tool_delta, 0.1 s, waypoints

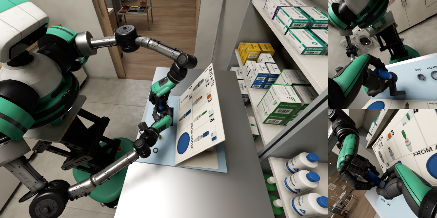R -31 540 468, -17 7 98, 99 -1 17, 13, tips 15 27 124, 15 65 126, 7 45 62, -10 42 56, -22 42 51. L -33 506 475, -1 100 0, 98 1 22, 18, tips 6 -31 123, 25 -62 124, 7 -66 126, -10 -43 56, -22 -42 51. Base. Camera 704, -3 77 64, 100 3 0

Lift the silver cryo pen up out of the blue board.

R500500491500500500505t500495500i500506500m500500502r500500501l501499501 L499500500500500499485t507472490i497513495m499518493r499501501l500500500 B500500500
